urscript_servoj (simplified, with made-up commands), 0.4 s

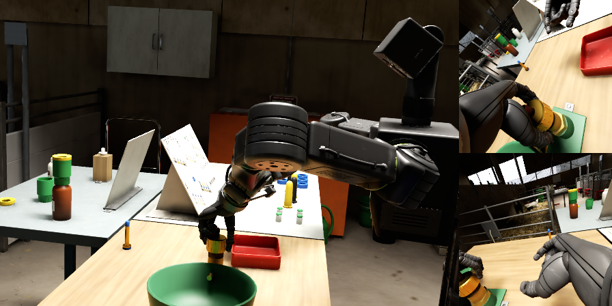R joints 91 58 -110 128 19 -28 136, 480 -52 962, 4 82 -58, 100 -5 0, 27, tips 12 12 104, 12 66 105, 5 36 62, -8 33 56, -18 33 50. L joints 117 49 -130 130 54 -45 69, 451 128 921, -2 1 -100, -89 46 2, 53, tips 13 -6 105, 20 -71 105, 5 -72 105, -8 -34 55, -18 -33 50. Torso joints 682. Base. Camera 121 1199 1339, 28 -94 -18, -95 -29 6
right: servoj([1.5935, 1.0072, -1.9166, 2.2294, 0.3397, -0.4845, 2.3783])
right: rq_move(171)
right: set_thumb([0.012, 0.012, 0.104])
right: set_index([0.012, 0.066, 0.105])
right: set_middle([0.005, 0.036, 0.062])
right: set_ring([-0.008, 0.033, 0.056])
right: set_little([-0.018, 0.033, 0.050])
left: servoj([2.0373, 0.8589, -2.2629, 2.2706, 0.9468, -0.7914, 1.2088])
left: rq_move(89)
left: set_thumb([0.013, -0.006, 0.105])
left: set_index([0.020, -0.071, 0.105])
left: set_middle([0.005, -0.072, 0.105])
left: set_ring([-0.008, -0.034, 0.055])
left: set_little([-0.018, -0.033, 0.050])
set_torso([0.682])
set_base([0.000, 0.000, 0.0000])

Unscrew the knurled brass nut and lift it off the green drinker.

right: servoj([1.5931, 1.0052, -1.9166, 2.2278, 0.3397, -0.4851, 2.3787])
right: rq_move(170)
right: set_middle([0.006, 0.036, 0.062])
right: set_little([-0.018, 0.032, 0.050])
left: servoj([1.8735, 0.9507, -2.0855, 2.0131, 1.8767, -0.6482, -0.4187])
left: set_thumb([0.012, -0.006, 0.105])
left: set_index([0.020, -0.072, 0.105])
set_base([0.000, 0.000, 0.0002])
